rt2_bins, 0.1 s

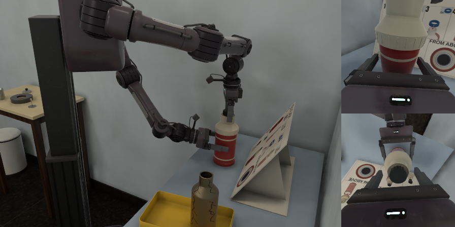R 554 -31 226, 0 0 -100, 29 96 0, 90. L 550 -29 95, 94 -31 -15, -31 -95 0, 110. Base. Camera 103 -1059 682, 18 91 -38, 98 -19 1

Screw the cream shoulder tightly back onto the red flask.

0 127 129 140 127 127 139 47 113 134 131 128 128 128 0 128 128 128
